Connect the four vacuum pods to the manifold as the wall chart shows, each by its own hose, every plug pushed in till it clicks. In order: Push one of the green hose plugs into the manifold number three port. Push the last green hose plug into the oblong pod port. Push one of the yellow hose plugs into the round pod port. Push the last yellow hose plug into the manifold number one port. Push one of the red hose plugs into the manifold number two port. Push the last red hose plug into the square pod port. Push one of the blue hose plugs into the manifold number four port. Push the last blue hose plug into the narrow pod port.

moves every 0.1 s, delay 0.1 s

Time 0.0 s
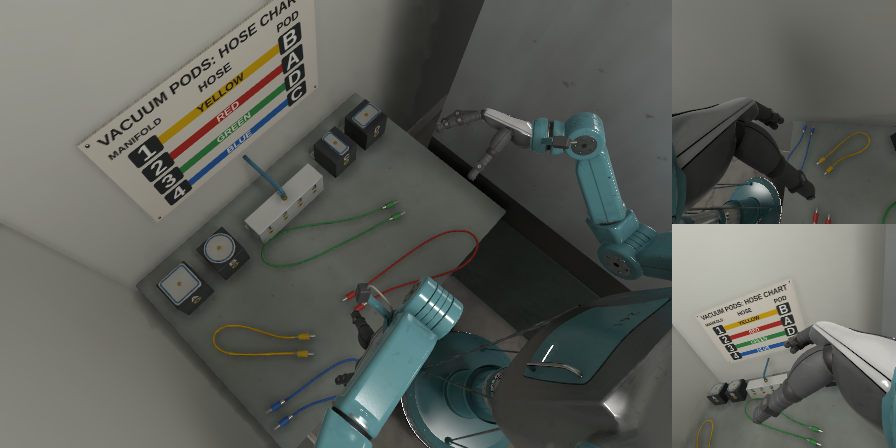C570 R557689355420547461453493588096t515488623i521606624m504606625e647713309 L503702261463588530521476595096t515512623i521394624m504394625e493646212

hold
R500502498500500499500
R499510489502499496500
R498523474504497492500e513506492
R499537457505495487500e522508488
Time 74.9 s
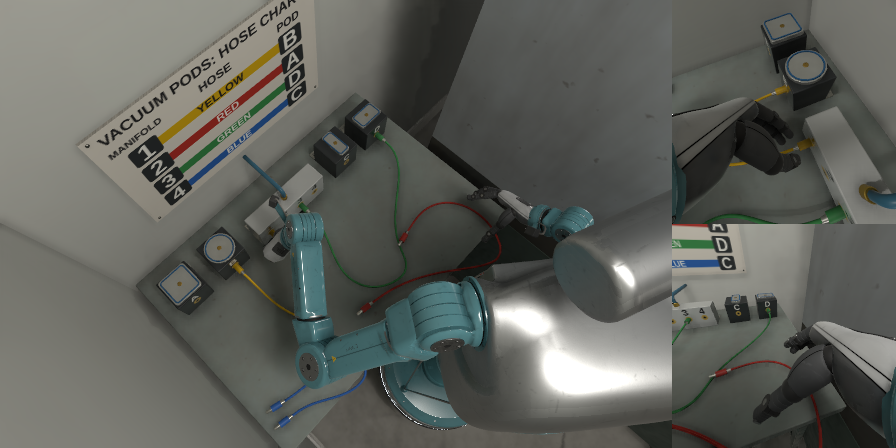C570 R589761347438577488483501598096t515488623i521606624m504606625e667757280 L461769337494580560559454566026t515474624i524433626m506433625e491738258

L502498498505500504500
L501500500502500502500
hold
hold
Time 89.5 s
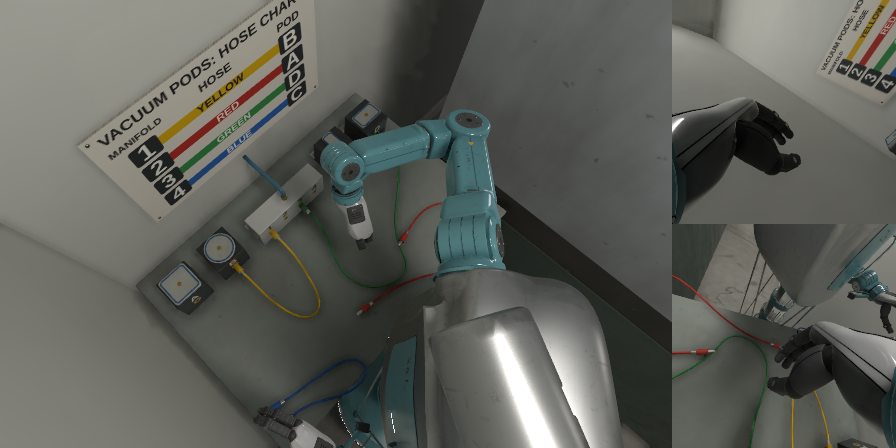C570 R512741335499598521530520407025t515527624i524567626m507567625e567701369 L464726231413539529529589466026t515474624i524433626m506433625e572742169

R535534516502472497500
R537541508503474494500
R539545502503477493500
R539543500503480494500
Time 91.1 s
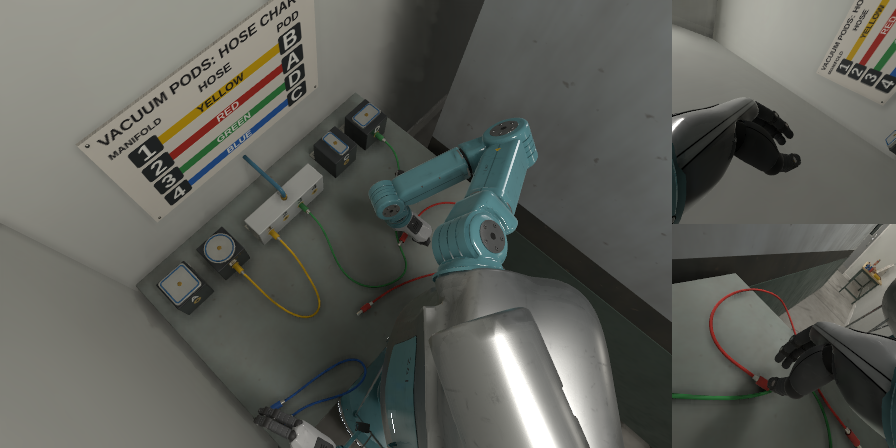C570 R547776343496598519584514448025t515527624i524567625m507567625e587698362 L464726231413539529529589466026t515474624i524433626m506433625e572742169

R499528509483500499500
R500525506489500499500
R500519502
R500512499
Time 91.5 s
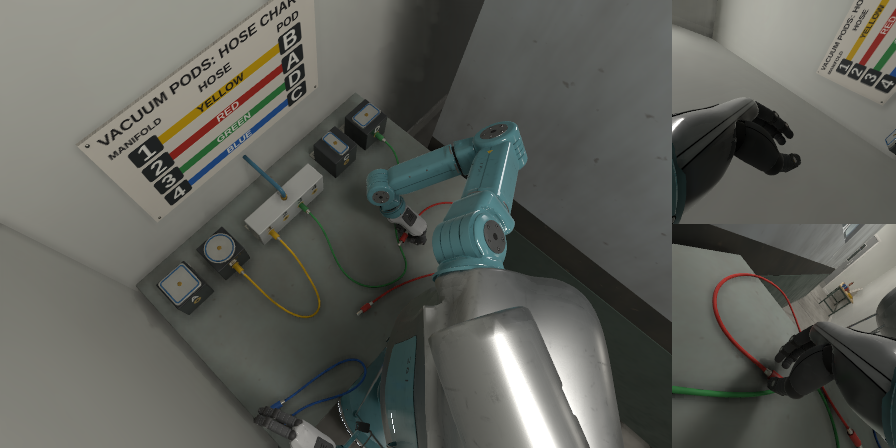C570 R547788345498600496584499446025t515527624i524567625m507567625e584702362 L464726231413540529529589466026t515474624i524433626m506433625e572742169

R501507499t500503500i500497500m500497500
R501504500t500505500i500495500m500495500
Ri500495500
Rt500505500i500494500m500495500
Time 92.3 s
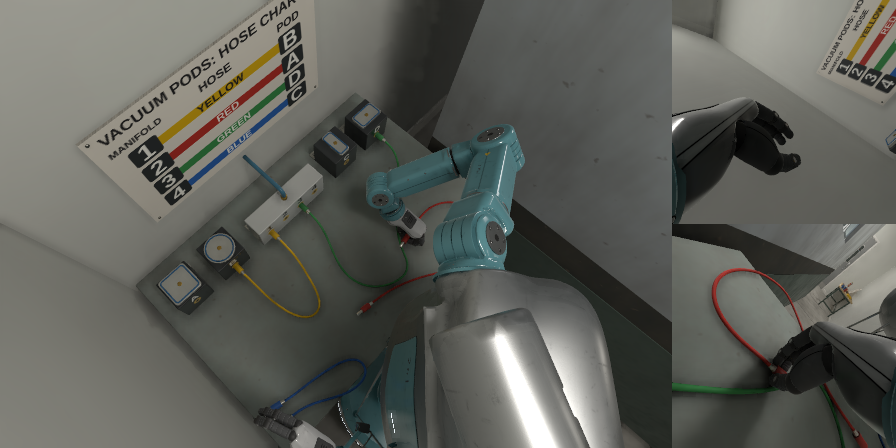C570 R547790345499600497584499446012t515533625i524560626m507560626e583704362 L464726230413539529529589466026t515474624i524433626m506433625e572742169

R499502501t500503499i499498499m499496498
R499502502t501511498i499497499m500494498
Rt501515497i498496498m500493498
Rt502515496i499494498
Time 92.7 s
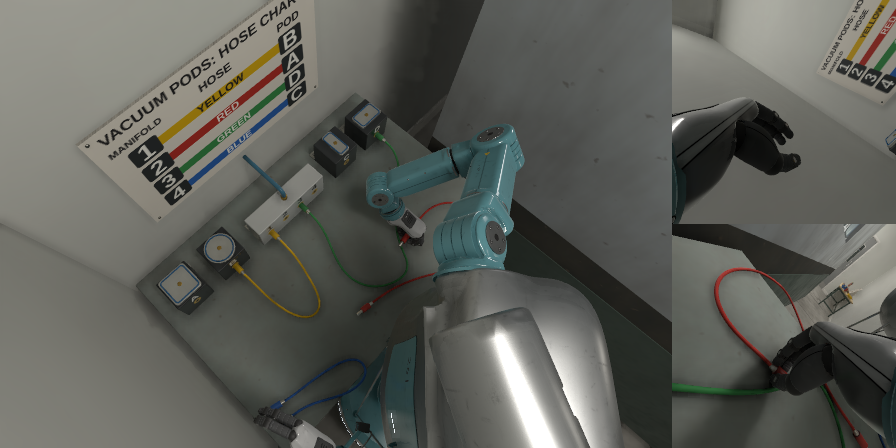C570 R547790345499600497584499446010t515534624i524559626m506560625e583704362 L464726231413539529529589466026t515474624i524433626m506433625e572742169

R500501501t501513496m500493497
R500499501m500492497
R500496500500501501500
R499491500499503501500
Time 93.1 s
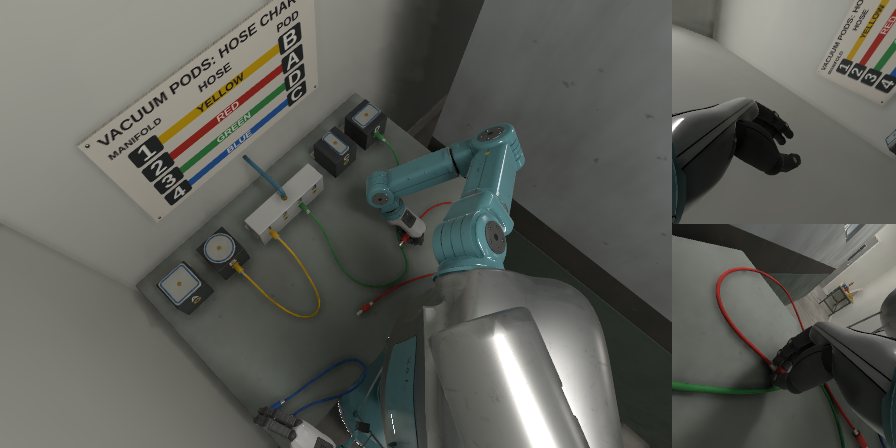C570 R547790345498600497584500446009t515535624i524558626m507560626e583703362 L464726231413539529529589466026t515474624i524433626m506433625e572742169

R498487500497506502500
R498485500494511504500
R497484501492515507500e522499487
R496484501491516508500e527508478
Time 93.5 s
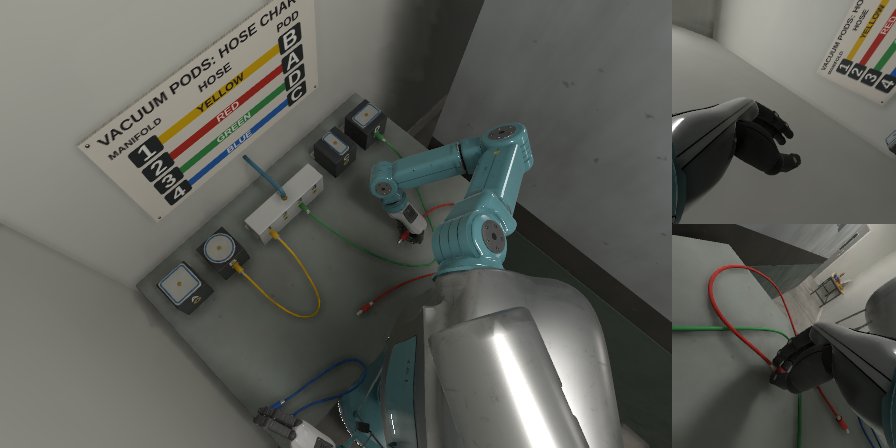C570 R546784345493599491577500436009t516535624i524558626m507560626e587701361 L464726231413539529529589466026t515474624i524433626m506433625e572742169

R496485500492516508500e525511476
R497488500494513506500e518507482
R498492500496508504500
R499497500498504503500
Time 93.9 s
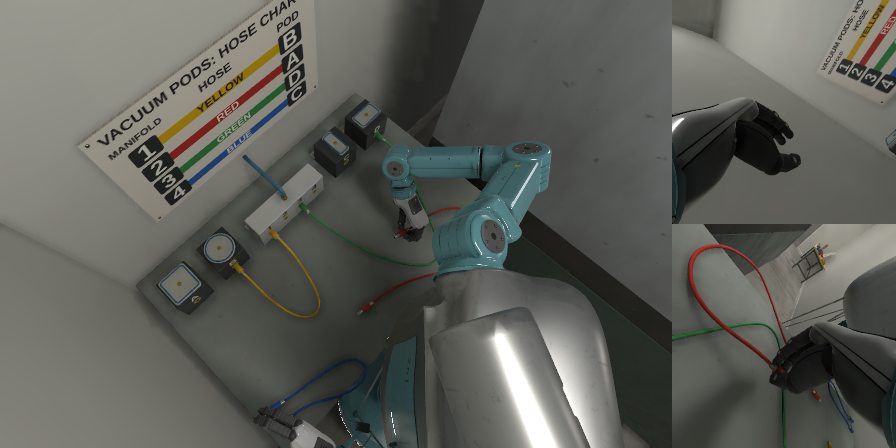C570 R544779345481597484563500422009t515535624i524558626m507560626e596704353 L464726231413539529529589466026t515474624i524433626m506433625e572742170

hold
R500500500
hold
hold
R493499499500504501500
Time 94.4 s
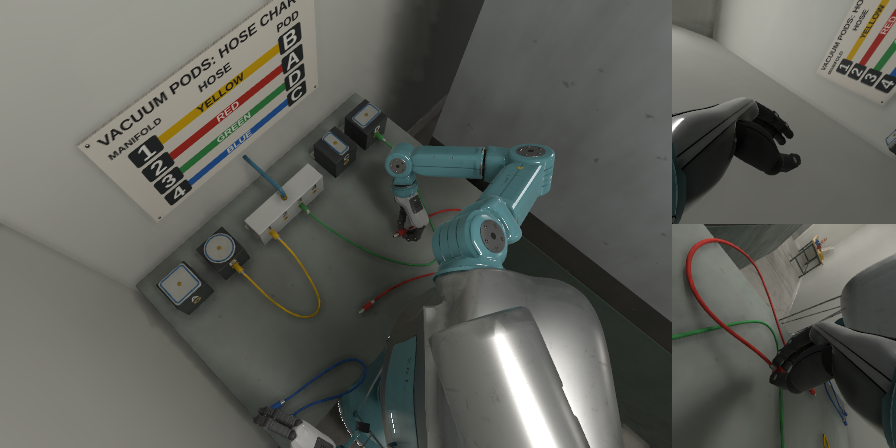C570 R544778345478596483560500420009t515535624i524558626m507560626e598704351 L464726231413539529529589466026t515474624i524433626m506433625e572742170

R485498498499510502500
R473497497498518504500
R462497496498524506500
R455496494499528508500
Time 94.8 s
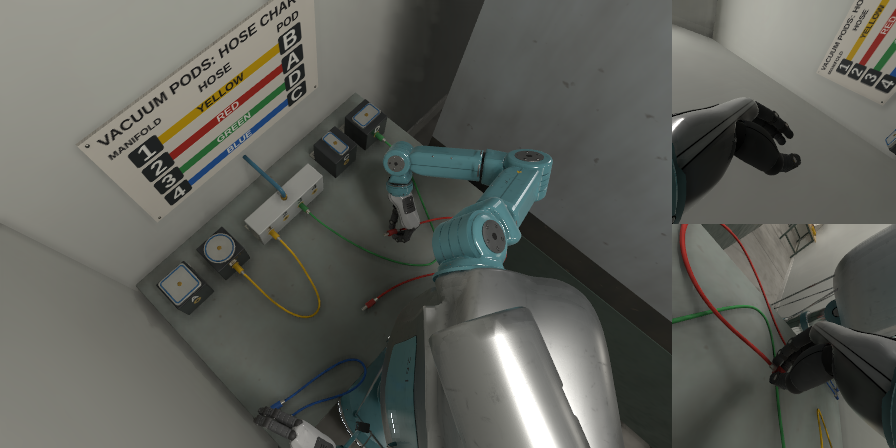C570 R535777344471595487544501410009t516535624i524558626m507560626e597707350 L464726231413539529529589466026t515474624i524433626m506433625e572742170

R453495494500530508500m499492496
R452496494501531507500
R451497493502531506500
R450499493503531504500
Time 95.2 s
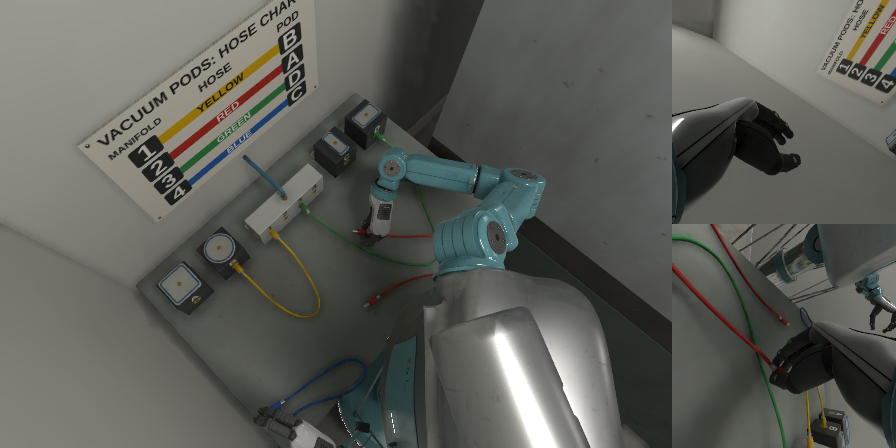C570 R515775342459591503502504400009t516534624i524558626m507559626e596716343 L464726231413539529529589466026t515474624i524433626m506433625e572742170

R449501493503531503500
R448502493502532502500
R448502493502531501500e471532480
R452504497501527500500e465531481
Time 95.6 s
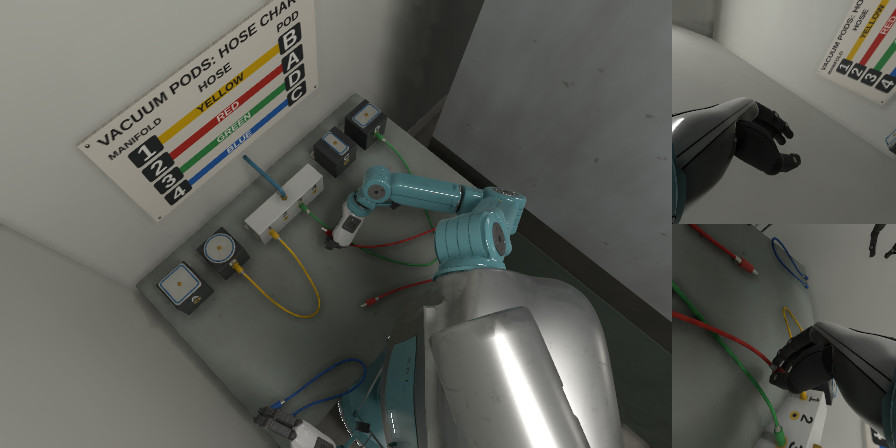C570 R493776340463590524457507410009t516534625i524558626m507559625e589726338 L464726231413539529529589466026t515474624i524433626m506433625e572742170

R458506501501521500500e464525485
R468509508500513499500e468515495
R477510512499506498500e473507503
R485509512498502498500
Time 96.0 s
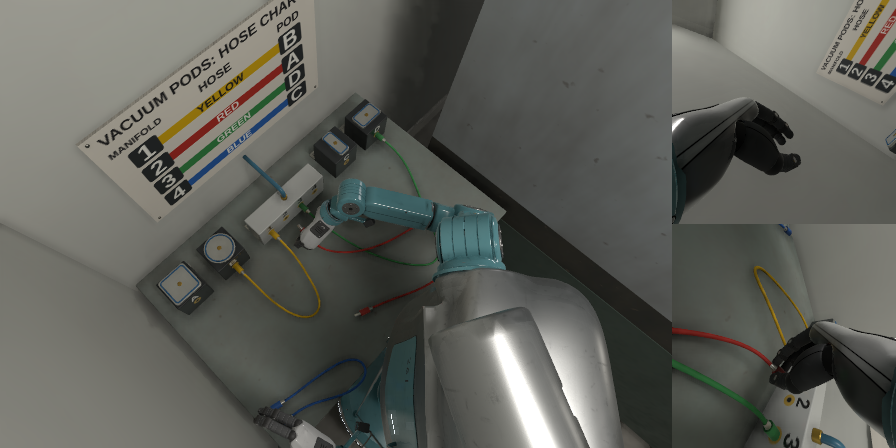C570 R477779342472590533435508424009t516534625i524558626m507559625e574737332 L464726231413539529529589466026t515474624i524433626m506433625e572742170

R491506508
R496503504
R499501501500500500500
hold
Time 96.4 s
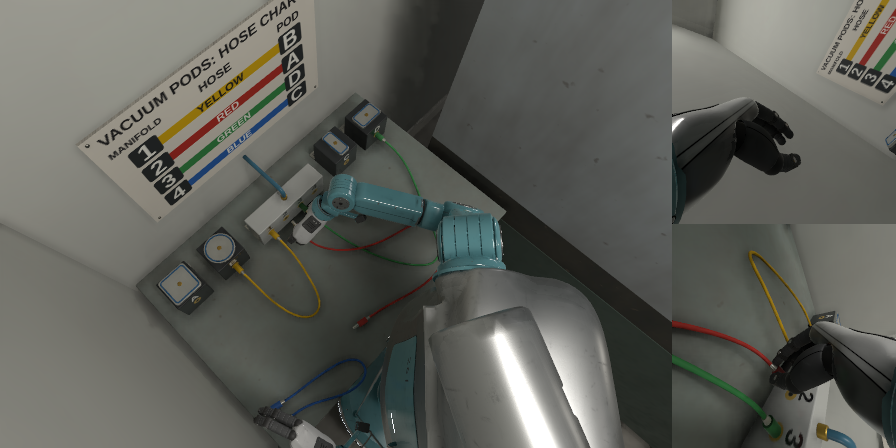C570 R474781345474591532435508425009t516534625i524558626m507559625e569737334 L464726231413539529529589466026t515474624i524433626m506433625e572742170

R500500500
hold
R499500501498500497500
R498500502494499493500
R496500503489499489500
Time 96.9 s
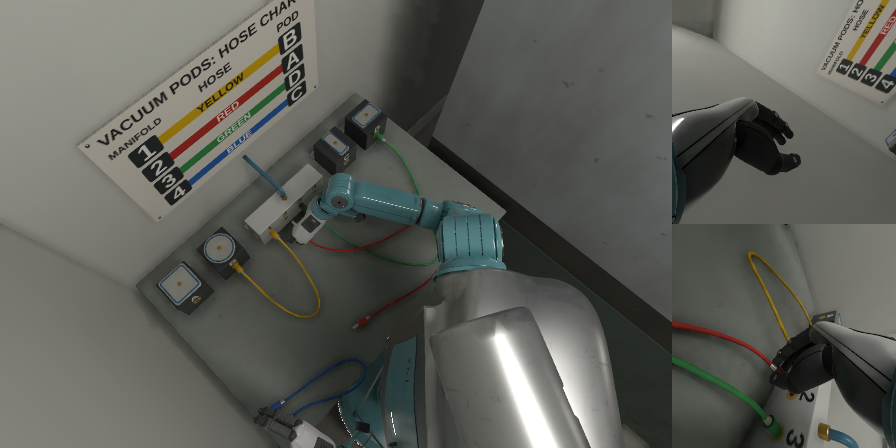C570 R474781345477593530435508424009t516534625i524558626m507559625e568737335 L464726231413539529529589466026t515474624i524433626m506433625e572742170

R494500505485499485500
R493500506485499484500
R493499506487499486500
R493499506491500490500
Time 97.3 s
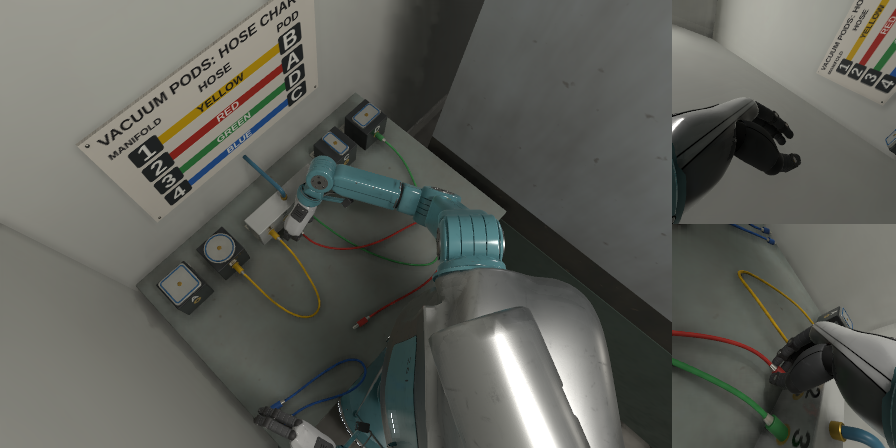C570 R472781347496599510438506422009t516534625i524558626m507559625e556735342 L464726231413539529529589466026t515474624i524433626m506433625e572742170

R493499506
R494500506
R494500506500500500500
R495500505
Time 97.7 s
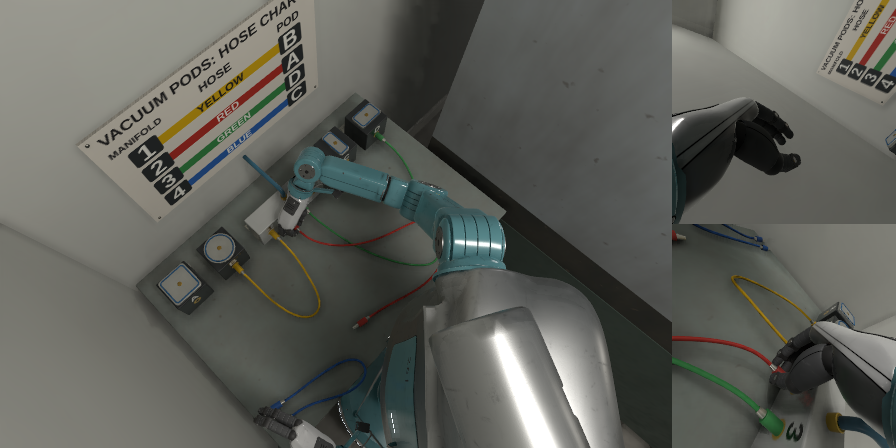C570 R470781349502600504438505421009t516534625i524558626m506559625e548733345 L464726231413539529529589466026t515474624i524433626m506433625e572742170

R495500504
R497500503
hold
hold
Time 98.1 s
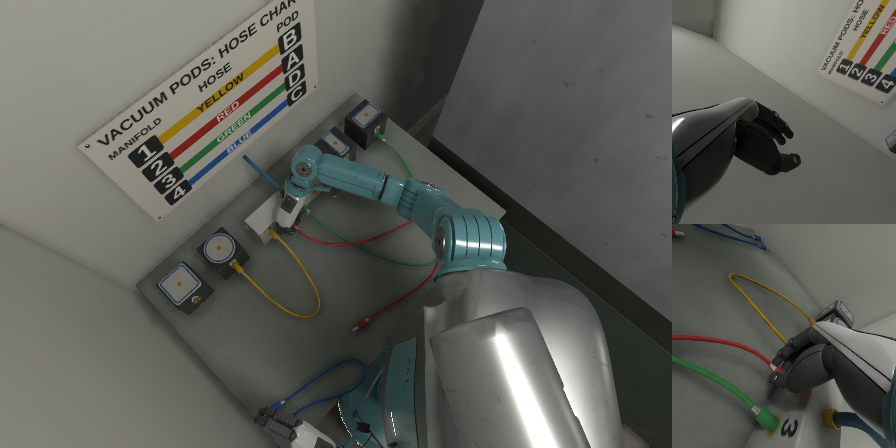C570 R469781350503600504438505421009t516534625i524558626m507559625e546732346 L464726230413539529529589466026t515474624i524433626m506433625e572742170

R498499503500498500500t500516495m499491496
R498498504500496500500t502526489i497489495m499486493
R496498506500496500500t503532485i497485494m499483491
R495498507500496500500t503533484i496483493m499483492
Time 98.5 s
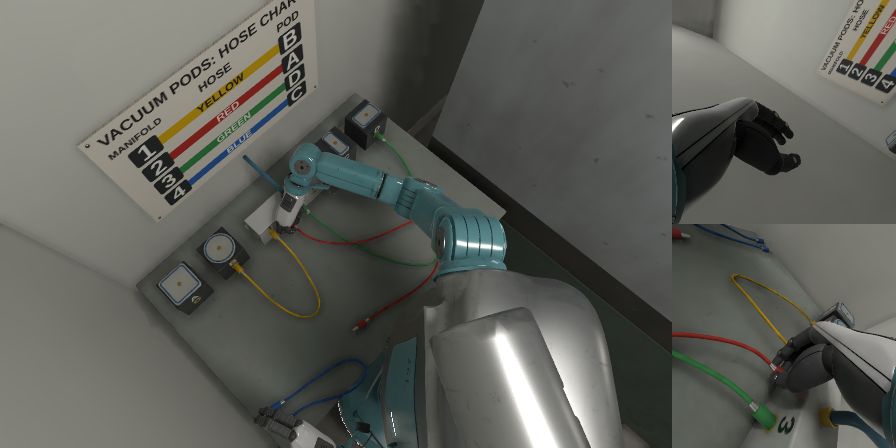C570 R468781351503600504441505419008t516535624i524558625m507559625e545731347 L464726230413539529529589466026t515474624i524433626m506433625e572742170

R495499507
R494499508
R493499510
R493499511
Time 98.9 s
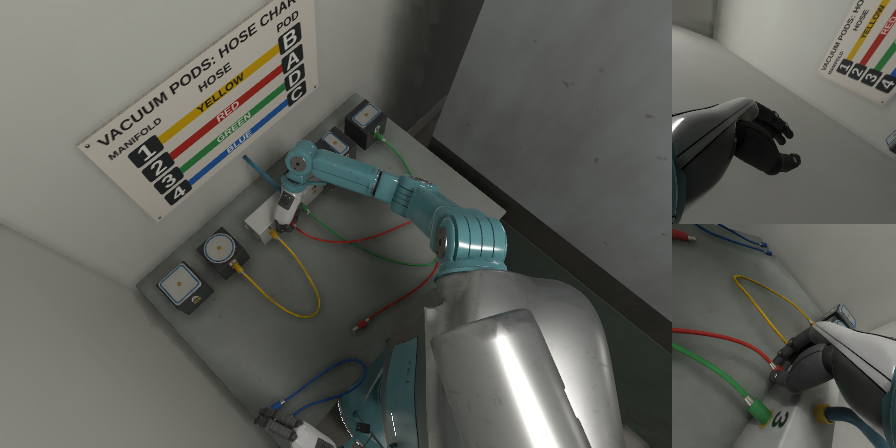C570 R467781352504600503444505417008t518537624i524560626m508560626e542730348 L464726230413539529529589466026t515474624i524433626m506433625e572742170

R493500511
R495499510
R495499511
hold
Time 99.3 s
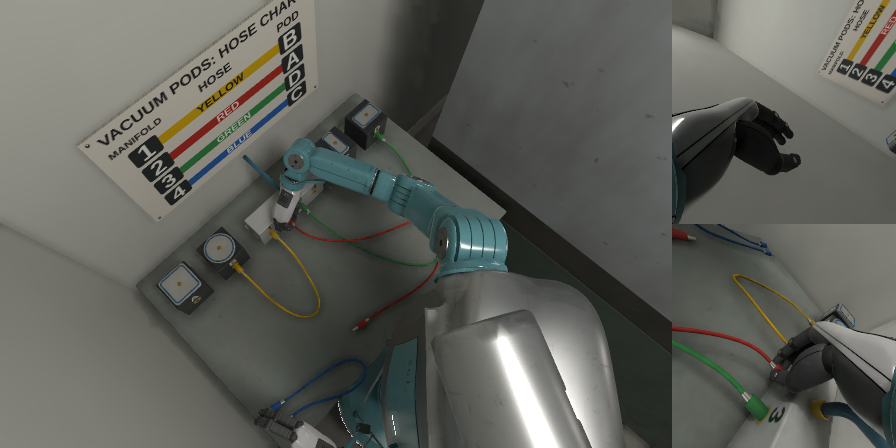C570 R467781353504600503445504417008t518538624i524561626m508560626e540730348 L464726230413539529529590466026t515474624i524433626m506433625e572742170

R494500510
R493500509
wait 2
R497500504
R500500500
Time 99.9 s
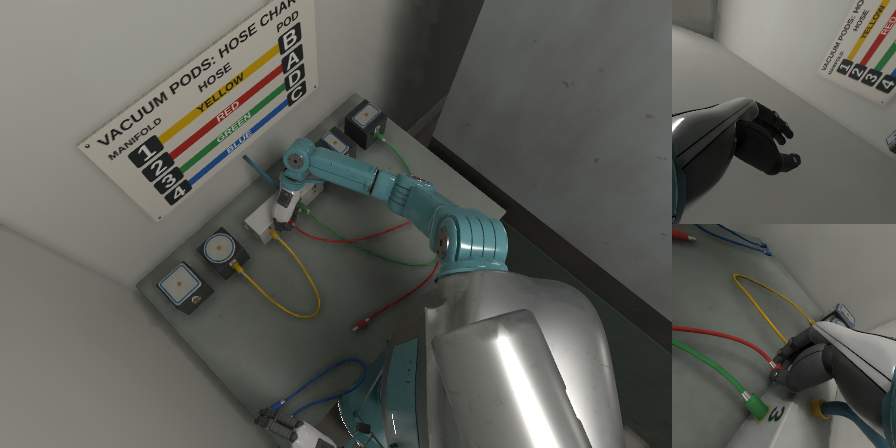C570 R467781353504600503445504417008t519538624i524561626m508561626e540729348 L465726230413539529529590466026t515474624i524433626m506433625e572742170

R501501498
R502501497t501523490i498485495m497486494
R501501498t501508497i500495498m499495498
R500501499t501500500i500502500m501501500
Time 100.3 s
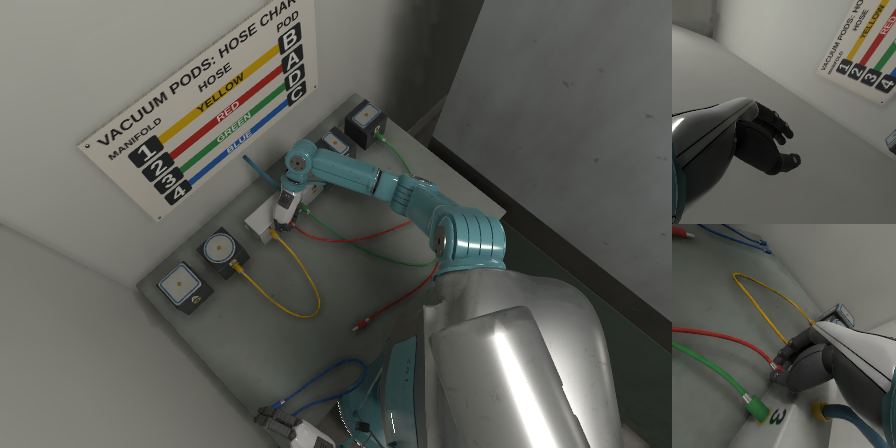C570 R467781352502600504444505417008t517537624i523560626m507560626e542730348 L464726231413539529529589466026t515474624i524433626m506433625e572742170

R500501499500500500500t501500499i500503500m501502500
Rt501500499i500503500m501503500
R500498499t501500499i500503500m501503500
R500494499t500496500i500505500m500505500
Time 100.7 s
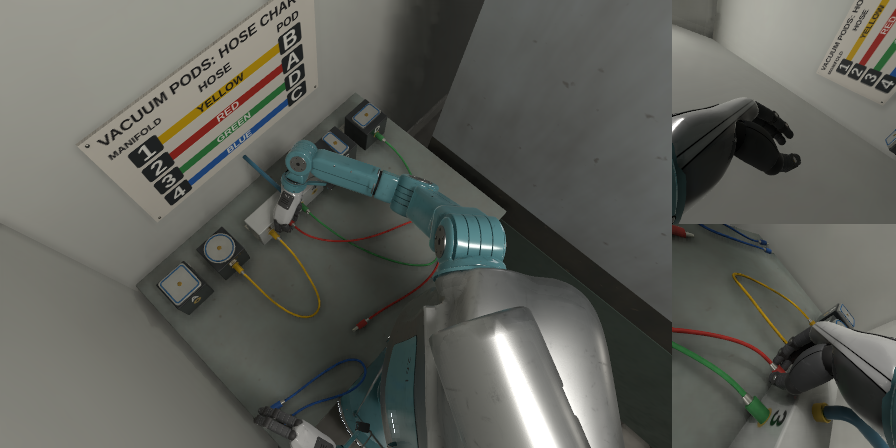C570 R467781352502600504444505417013t517534624i524562626m508562626e542730348 L464726231413539529529589466026t515474624i524433626m506433625e572742170

R502489498502500502500t499492501i500505500m499505500
R504485497505500505500t498493501i500503500m498503499
R507483494510500510500e526507495
R509484491514500515500
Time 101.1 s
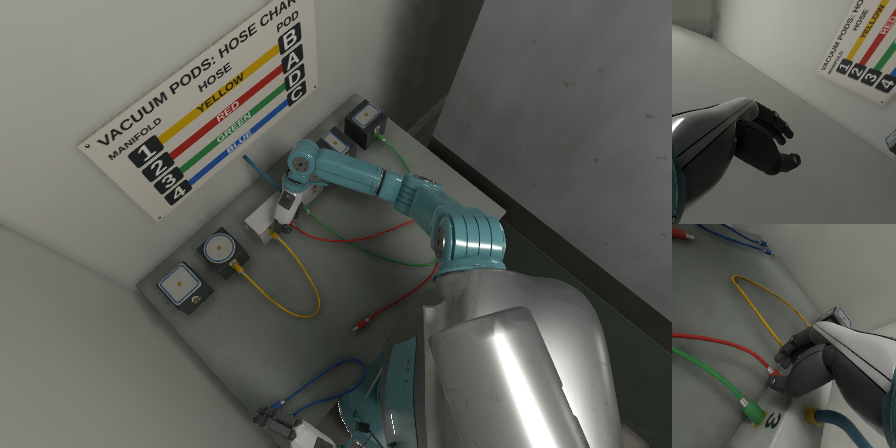C570 R468777351499600508444506418024t517528624i524567626m507567626e546730348 L464726231413539529529589466026t515474624i524433626m506433625e572742170

R511486489517500519500t499500500
R511487489518500520500
R509490492515500516500i500499500m500499500
R506493495510500510500
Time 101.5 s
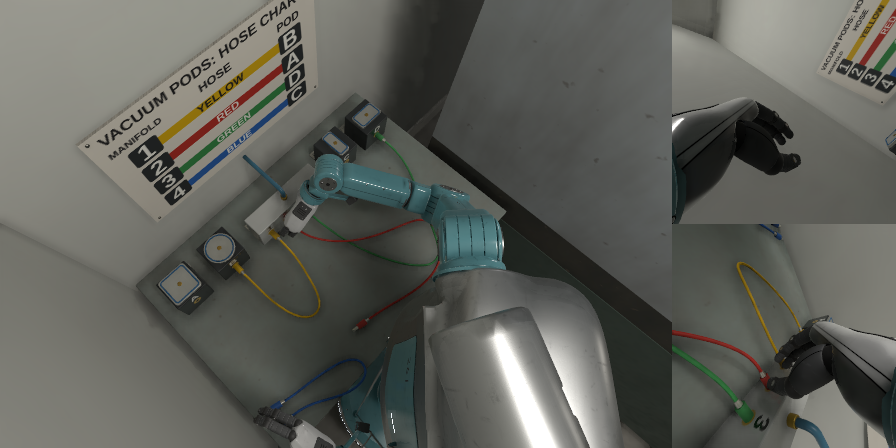C570 R471770348475592531441511420026t515527624i524567626m507567625e563734342 L464726231413539529529589466026t515474624i524433626m506433625e572742169

R502497498505499505500
hold
R500500500500500500500
hold
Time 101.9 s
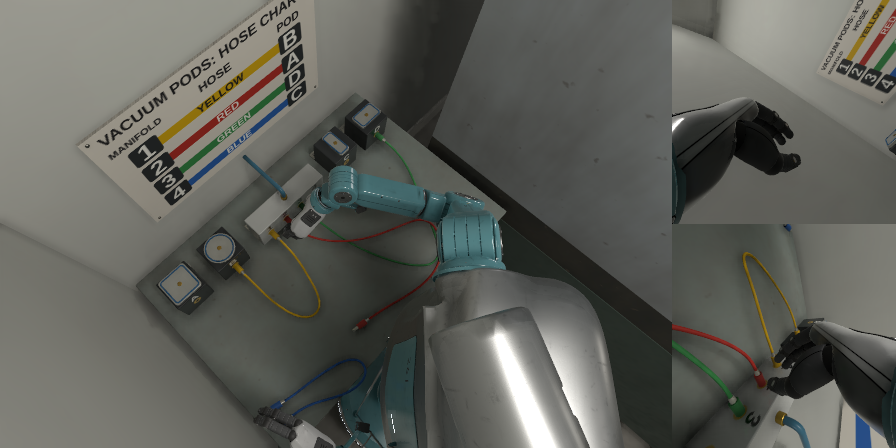C570 R472768347466586539441513420025t515527624i524566626m507566625e569735339 L464726231413539529529589466026t515474624i524433626m506433625e572742169

hold
R505500493499496499500
R511501486497490497500
R521501475495482495500e510492508
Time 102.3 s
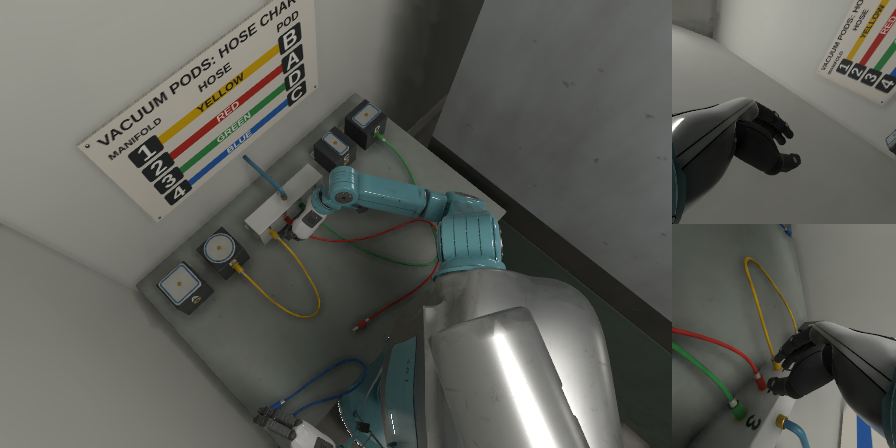C570 R473768346466586538442513419025t515527624i524566626m507566625e569735339 L464726231413539529529589466026t515474624i524433626m506433625e572742169

R528500466494476493500e511490510
R533500459494472491500e508488512
R534500456494470490500e503488514
R535500455495469489500e497490514
